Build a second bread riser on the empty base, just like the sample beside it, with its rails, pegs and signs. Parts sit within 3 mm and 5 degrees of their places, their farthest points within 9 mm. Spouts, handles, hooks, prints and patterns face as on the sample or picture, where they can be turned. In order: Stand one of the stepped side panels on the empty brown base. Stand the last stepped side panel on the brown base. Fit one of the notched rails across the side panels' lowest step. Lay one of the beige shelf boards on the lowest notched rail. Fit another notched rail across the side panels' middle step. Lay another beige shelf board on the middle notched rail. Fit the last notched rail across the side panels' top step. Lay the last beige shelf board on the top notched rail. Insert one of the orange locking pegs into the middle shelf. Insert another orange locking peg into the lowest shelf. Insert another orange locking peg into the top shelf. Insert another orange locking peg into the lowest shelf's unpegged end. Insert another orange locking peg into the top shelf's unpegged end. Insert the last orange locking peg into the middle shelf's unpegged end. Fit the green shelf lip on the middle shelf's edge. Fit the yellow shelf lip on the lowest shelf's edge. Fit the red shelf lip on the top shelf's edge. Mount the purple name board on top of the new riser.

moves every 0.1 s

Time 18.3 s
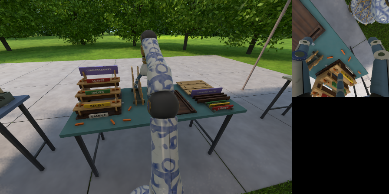C532 R503571389500600501415501447142t500418647i571541647m429541647e513549320 E466532

hold
R500499500
R500496500e500496500
R500491500e500491500
R500487500e500486499
R500484500e500482499
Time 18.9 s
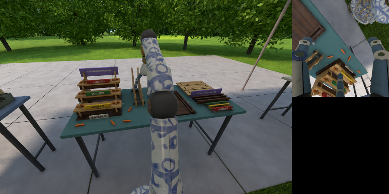C532 R503571389500600501415501447142t500418647i571541647m429541647e513550320 E466532

R500480500e500481500
R501476500e500482503
R500475501e499483505
R500476501e499482504
R500479500e500480500
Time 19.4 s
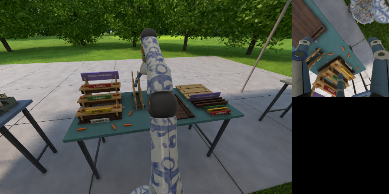C532 R503569390500600501415501447142t500418647i571541647m429541647e512551321 E466532

R500480500e500479499
R500480500e500479500
R500479500e500480500
R501480500e500479499
R500480500e500480500
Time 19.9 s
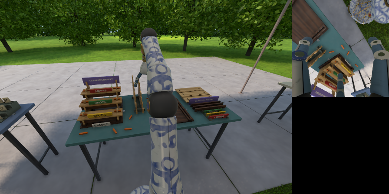C531 R503570389500600501415501447142t500418647i571541647m429541647e512550321 E466532

R500480500e500481501
R500481500e500481500
R500481500e500480500
R500480500e500480500
R500481501e500479500
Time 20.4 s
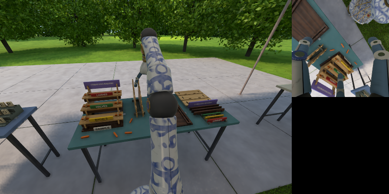C531 R503569389500600501415501447142t500418647i571541647m429541647e512551321 E466532

R500480501e500479500
R500479500e500478499
R500479500e500479499
R500479500e500480500
R500480500e500480500
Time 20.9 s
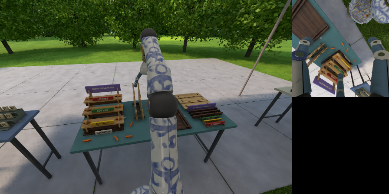C532 R503569389500600501415501447142t500418647i571541647m429541647e512550321 E466532

R501481500e500480500
R501480500e500480500
R500479501e500480501
R500479501e500479501
R500480500e500478499
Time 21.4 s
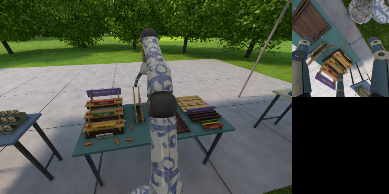C532 R503570390500600501415501447142t500418647i571541647m429541647e512551321 E466532

R500479500e500479499
R500479500e500479500
R500481500e501479499
R500483500e501478497
R500486500e501477495
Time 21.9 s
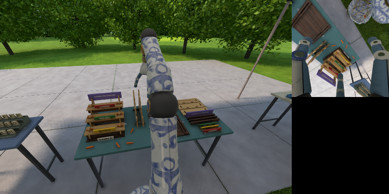C532 R503570389500600501415501447142t500418647i571541647m429541647e513550321 E466532

R500491500e501485496
Re500494499
hold
hold
E503503
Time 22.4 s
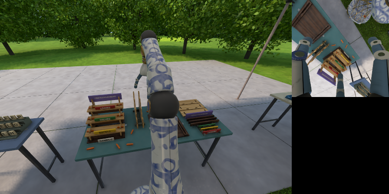C532 R503571389500600501415501447142t500418647i571541647m429541647e513549319 E467532

E520521
E548551
E576581
R501499501 E589596
E583589
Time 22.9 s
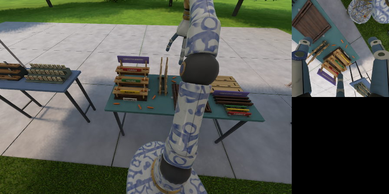C551 R552565384500600501403501476142t500418647i571541647m429541647e540543315 E484551

E557562
hold
hold
R500500500
hold
hold
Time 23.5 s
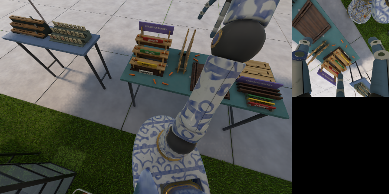C560 R574562377501600501400501490142t500418647i571541647m429541647e551540310 E493560

hold
hold
B494498500
B484493500
B474490500
B473490499
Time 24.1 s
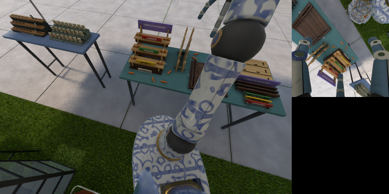C560 R574562377500600501400500490142t500418647i571541647m429541647e550541312 E493560

B483494499
B496497500
B508497500
B516494500
B523490500
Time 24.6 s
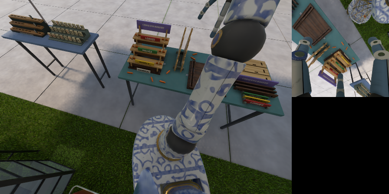C560 R574562377501600501400501490142t500418647i571541647m429541647e551540309 E493560

B528486500
B534483499
B541483505
B553486516
B562492526
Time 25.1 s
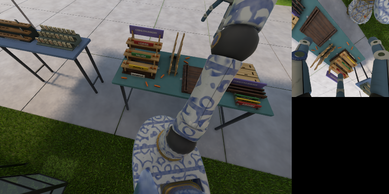C558 R584561383501600502400501490142t500418647i571541647m429541647e569545325 E493560

R516504524 B567495532
R509496526500500500500 B557489516
R513487519 B540483501
R515484512505501500500 B528482497
R501482517506501499500 B525480490
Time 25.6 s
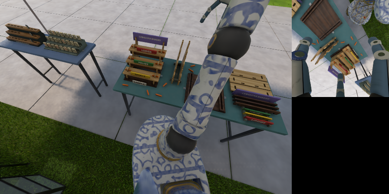C558 R581563386500600501400500490142t500418647i571541647m429541647e559551337 E493560

R484490539505500497500 B521484493
R479496540 B513492499
R495497526502500500500 B503499501
R513498518 B501500497
R514499521 B508497487
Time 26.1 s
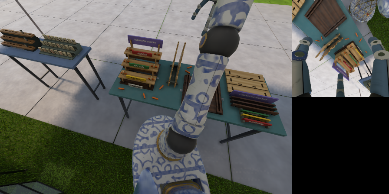C557 R571562392502600505400502491142t500418647i571541647m429541647e549552341 E493560

R512500523 B519494476
R514499522 B528492465
R515498520500500502500 B535490456
B540488450
R513497521 B544486446
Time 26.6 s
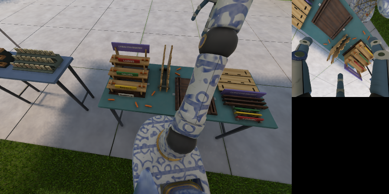C558 R571564393501600504401502490142t500418647i571541647m429541647e548554340 E493560

B545485444
B544486445
R513496519 B541487449
B537488454
B529491463
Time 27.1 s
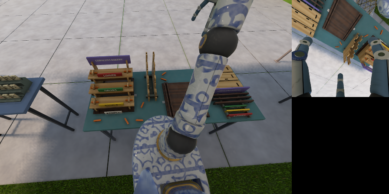C558 R572564392501600503401502490142t500418647i571541647m429541647e550554340 E493560

B525494473
R508487487 B520496484
R500482463500500500500
R496489463499500500500
R495500482
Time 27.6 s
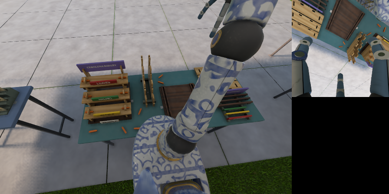C560 R575563379500600502400500490142t500418647i571541647m429541647e552545313 E493560

R496508496498500500500
R498507498
hold
hold
hold
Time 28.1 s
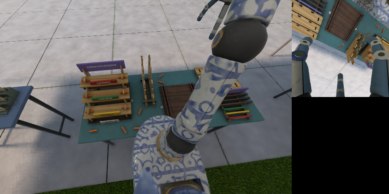C560 R574564378500600501400500490142t500418647i571541647m429541647e551543310 E493560

R496506504t500501500i499500500m501500500
R492509508t500507500i494497500m506497500
R486515516t500512500i490494500m510494500
R480520524t500511500i491494500m509494500
R476523531t500509500i491495500m509495500
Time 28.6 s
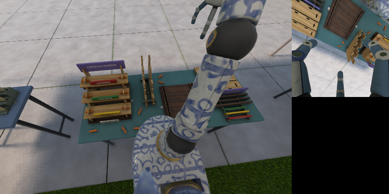C560 R569569384500600500400500490125t500429647i561535647m439535647e550545314 E493560

R473523536t500506500i491495500m509495500
R473523538t500505500i491495500m509495500
R474524536t500505500i491495500m509495500
R473531525t500506500i491495500m509495500
R471538513501499500500t500508500i491494500m509494500
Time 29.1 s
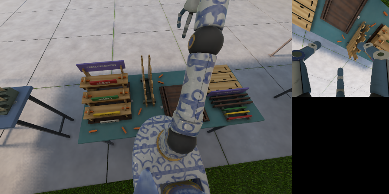C560 R553584403500600500400500490095t500440647i546527647m453527647e545557329 E493560

R470541502501499500500t500508500i491494500m510494500
R470544500t500508500i490494500m510494500
R471545500t500508500i490494500m510494500
R471545499500499500500t500508500i489494500m511494500
R471544498t500510500i495497500m505497500
